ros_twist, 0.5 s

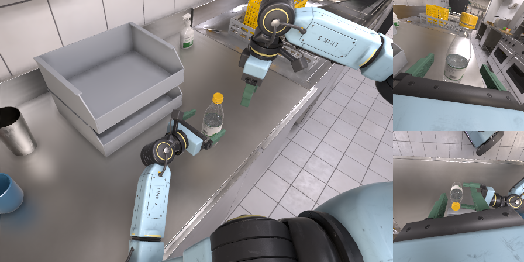R 439 130 286, 0 0 -100, -87 49 0, 56. L 481 219 129, 69 -70 -17, -71 -70 1, 110. Camera -41 342 698, 65 -12 -75, -7 -99 10

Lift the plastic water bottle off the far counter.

right_twist: {linear: {x: 0.000, y: 0.000, z: 0.000}, angular: {x: 0.00, y: 0.00, z: 0.00}}
right_gripper: {position: 0.056}
left_twist: {linear: {x: 0.074, y: -0.077, z: -0.093}, angular: {x: 0.00, y: 0.00, z: 0.00}}
left_gripper: {position: 0.110}
